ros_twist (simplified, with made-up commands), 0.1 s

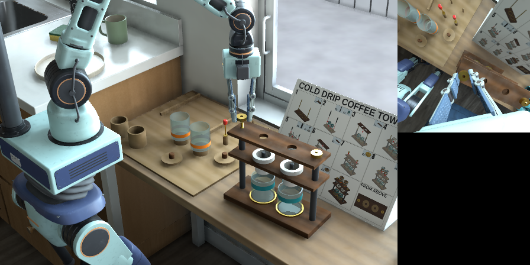R 397 -260 1013, 0 0 -100, 74 -67 0, 29. Base. Camera -690 -1292 1881, 57 63 -53, 73 -69 -4

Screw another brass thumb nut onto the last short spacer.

twist: {linear: {x: 0.000, y: -0.001, z: -0.022}, angular: {x: 0.00, y: 0.00, z: 0.00}}
gripper: {position: 0.017}
cmd_vel: {linear: {x: 0.000, y: 0.000}, angular: {z: 0.00}}
